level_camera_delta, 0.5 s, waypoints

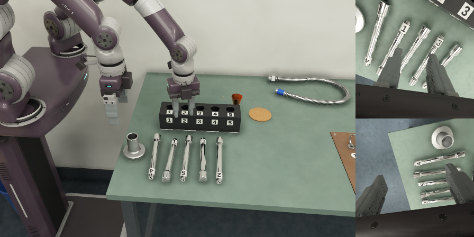R -174 545 738, 0 100 0, 10 0 99, 94. L 8 652 867, -1 100 1, 98 1 22, 40. Base. Camera 812, -1 62 79, 100 2 0

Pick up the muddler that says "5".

L510560448499537500500 B500500500
